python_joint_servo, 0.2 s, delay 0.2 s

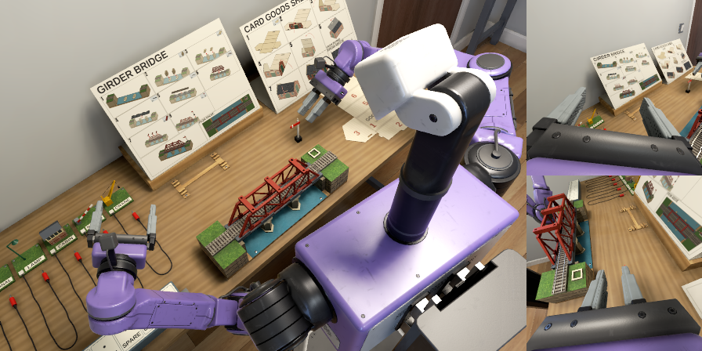R joints 90 57 81 86 124 74 -102, 549 -167 126, -3 81 -59, 100 4 0, 28. L joints 21 0 -125 138 22 129 -101, 428 382 283, 90 -43 -9, -43 -83 -36, 94. Torso joints 737. Base. Camera -117 315 964, 53 -25 -81, -53 -84 -9
right.servo_j([1.579, 0.992, 1.412, 1.509, 2.165, 1.292, -1.773])
right.gripper.move(0.028)
left.servo_j([0.362, 0.004, -2.189, 2.407, 0.387, 2.250, -1.758])
left.gripper.move(0.094)
torso.move(0.737)
base.move(0.000, 0.000, 0.000)

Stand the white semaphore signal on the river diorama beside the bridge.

right.servo_j([1.500, 0.915, 1.402, 1.346, 2.186, 1.305, -1.890])
left.servo_j([0.362, 0.004, -2.188, 2.408, 0.388, 2.250, -1.758])
